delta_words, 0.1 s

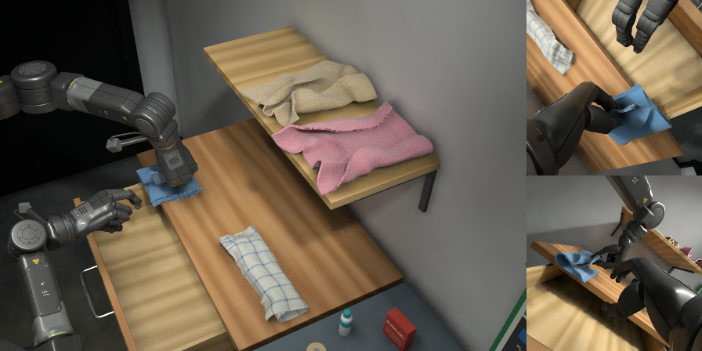R -309 930 882, 52 74 41, 58 -67 46, 50, tips 15 14 124, 24 79 125, 6 79 125, -10 40 67, -22 39 60. L -220 931 1015, -12 75 65, -43 -63 65, 3, tips 14 -32 126, 24 -51 126, 5 -49 125, -10 -43 56, -22 -42 51. Base. Camera 1771, 0 68 73, 100 1 0

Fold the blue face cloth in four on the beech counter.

R right 0t500500500i500500500m500500500r500500500l500500500 L right 1 tipaway 0 close 3t503471490i497513494m500510495r500500500l501501501
